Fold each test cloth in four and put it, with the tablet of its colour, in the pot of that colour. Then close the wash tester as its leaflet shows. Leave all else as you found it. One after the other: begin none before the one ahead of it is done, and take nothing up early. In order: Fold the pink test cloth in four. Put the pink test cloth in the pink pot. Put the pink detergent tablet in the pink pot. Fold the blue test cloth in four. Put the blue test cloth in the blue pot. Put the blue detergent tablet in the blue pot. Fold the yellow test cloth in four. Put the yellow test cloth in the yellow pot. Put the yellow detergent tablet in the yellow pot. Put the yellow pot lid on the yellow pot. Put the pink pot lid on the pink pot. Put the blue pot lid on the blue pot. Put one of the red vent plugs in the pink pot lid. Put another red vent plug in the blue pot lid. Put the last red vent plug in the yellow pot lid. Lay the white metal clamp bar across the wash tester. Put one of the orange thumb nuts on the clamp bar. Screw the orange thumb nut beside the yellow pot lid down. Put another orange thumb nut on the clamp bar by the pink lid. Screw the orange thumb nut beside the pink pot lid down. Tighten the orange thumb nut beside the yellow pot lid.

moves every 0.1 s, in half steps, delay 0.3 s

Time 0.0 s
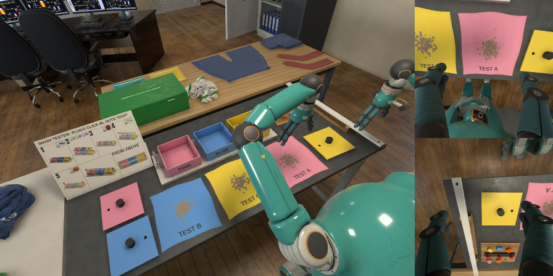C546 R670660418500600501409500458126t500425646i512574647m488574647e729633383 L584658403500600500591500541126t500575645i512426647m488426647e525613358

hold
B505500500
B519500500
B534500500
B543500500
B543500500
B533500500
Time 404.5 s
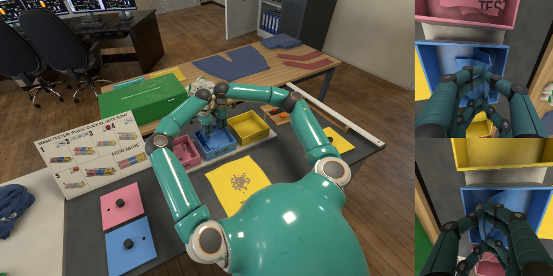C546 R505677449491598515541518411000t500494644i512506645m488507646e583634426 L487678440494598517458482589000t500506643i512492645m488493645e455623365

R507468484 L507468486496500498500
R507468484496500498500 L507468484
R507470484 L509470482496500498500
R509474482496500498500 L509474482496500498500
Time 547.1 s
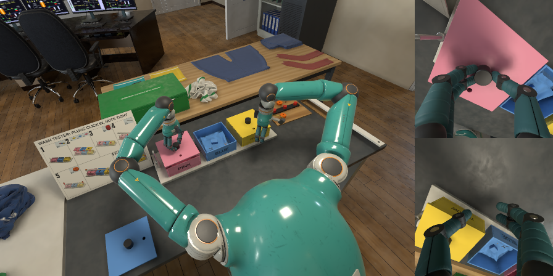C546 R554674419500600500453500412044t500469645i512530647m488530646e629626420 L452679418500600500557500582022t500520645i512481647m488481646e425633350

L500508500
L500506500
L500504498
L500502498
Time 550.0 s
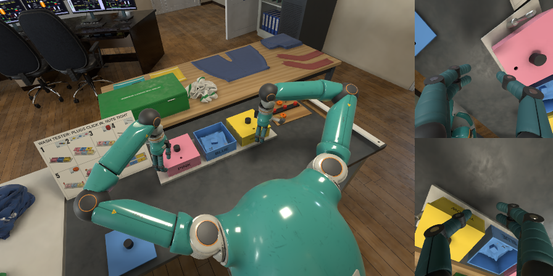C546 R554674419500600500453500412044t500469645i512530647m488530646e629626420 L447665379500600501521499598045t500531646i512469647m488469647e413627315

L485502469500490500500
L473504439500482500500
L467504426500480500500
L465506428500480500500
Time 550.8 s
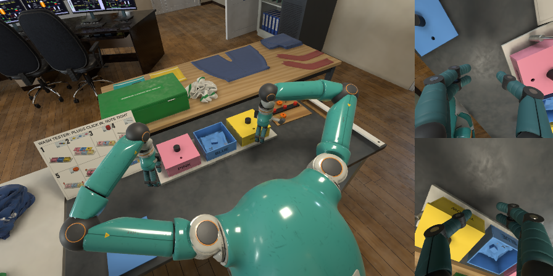C546 R554674419500600500453500412044t500469645i512530647m488530646e629626420 L439667363500600501505499600045t500531646i512469647m488469647e412630294

L459514432500478500500
L459516434500480500500e524522425
L459518436498480500500e523526433
L461518440498480500500
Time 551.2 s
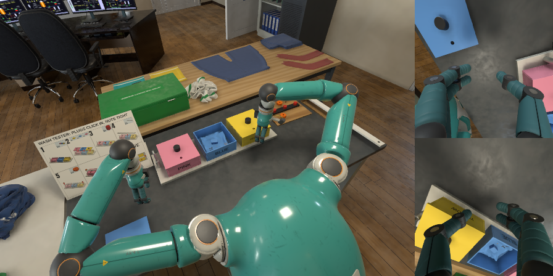C546 R554674419500600500453500412044t500469645i512530647m488530646e629626420 L430669347500600500488500599045t500531646i512469647m488469647e416634275

L463522442500480500500
L467526444500482500500
L468538448500484502500
L470548453498486502500
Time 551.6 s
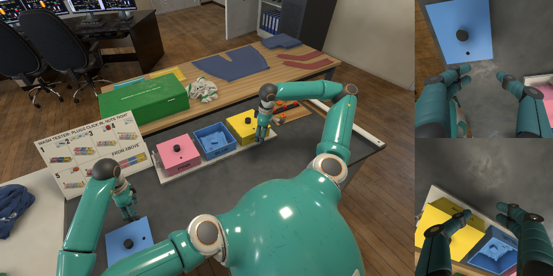C546 R554674419500600500453500412044t500469645i512530647m488530646e629626420 L421674333500600500473500596045t500531646i512469647m488469647e422639261

L472550457500488500500e530516461
L476546465500490500500
L483534475500492502500
L491520486
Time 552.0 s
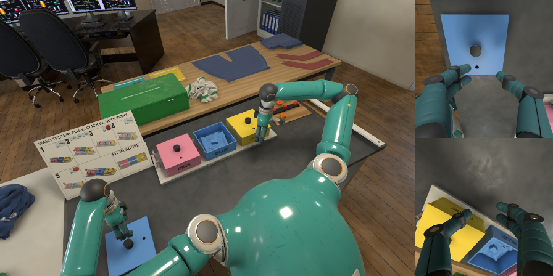C546 R555674419500600500453500412044t500469645i512530647m488530646e629626420 L414682322500600500462500592045t500531646i512469647m488469647e429642250

L496508494500498500500
hold
L500500500
hold
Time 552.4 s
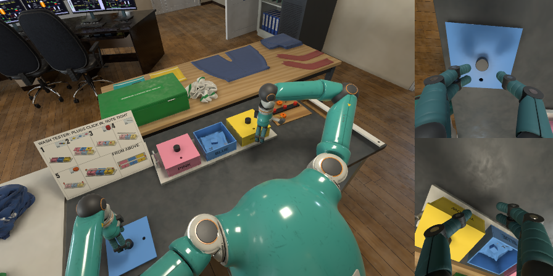C546 R555674419500600500453500412044t500469645i512530647m488530646e629626420 L411689318500600500458500591045t500531646i512469647m488469647e432642247

hold
L500506500
L502516500i500501500m500501500
L502528498
L502538498
L502542498e502508498
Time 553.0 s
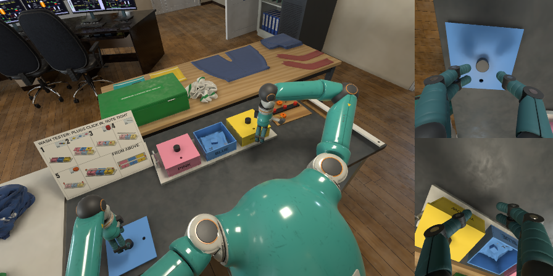C546 R555674419500600500453500412044t500469645i512530647m488530646e629626420 L411690318500600500457500590045t500531646i512469647m488469647e432642247

L502540500
L500530500
L500520500
hold
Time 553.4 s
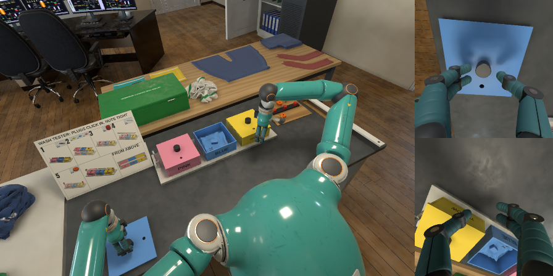C546 R555674419500600500453500412044t500469645i512530647m488530646e629626420 L412698317500600500457500590044t500531646i512470647m488470647e433643246

L500502500
L500500500
hold
Lt500495500i500505500m500504500
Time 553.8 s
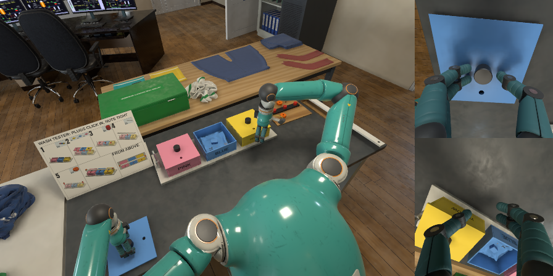C546 R554674419500600500453500412044t500469645i512530647m488530646e629626420 L412702317500600500457500590044t500531646i512470647m488470647e433643246

Li500506500m500505500
Lt500494500i500506500m500505500
Lt500494500i500506500m500505500
Lt500494500i500506500m500505500
Lt500494500i500506500m500505500
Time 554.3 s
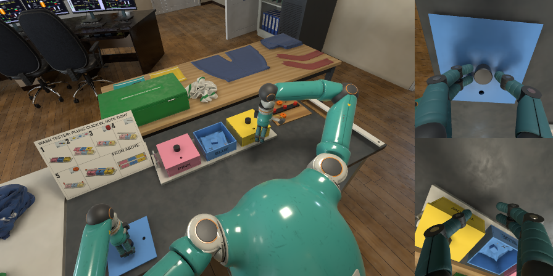C546 R555674419500600500453500412044t500469645i512530647m488530646e629626420 L412702317500600500457500590035t500527646i512475647m488474647e433643246

Lt500499500i500501500m500505500
Lm500505500
Lt500498499i500503499m500501500
Lt500489497i500509497m500505498
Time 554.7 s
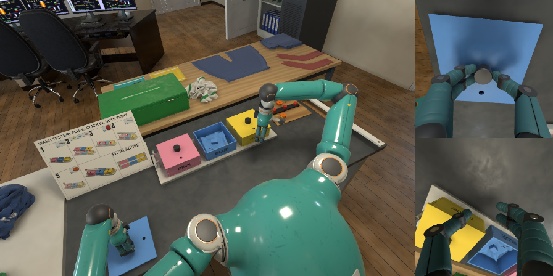C546 R555674419500600500453500412044t500469645i512530647m488530646e629626420 L412702317500600500457500590026t500523646i512478648m488480647e433643246

Lt500483494i500514496m500510496
Lt500483494i500514496m500511496
Lm500511496
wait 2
L500490500
L500478502
L504460506
L508446510500502500500
L513444517500510500500t500482493i500515495m500512496e485502513
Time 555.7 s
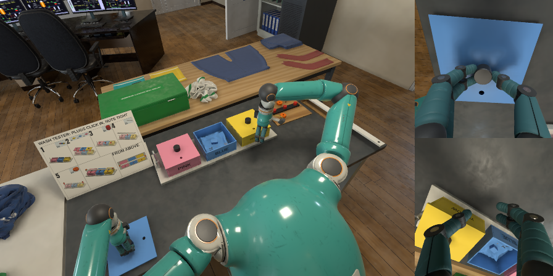C546 R554674419500600500453500412044t500469645i512530647m488530646e629626420 L412701317500600500457500590023t500521646i512480647m488481646e433643246

L521450523500516500500t500480492i500517494m500514495e479504521
L531454531500520500500t500478490i500519493m500516494
L542458540500520500500
L552460549500522500500
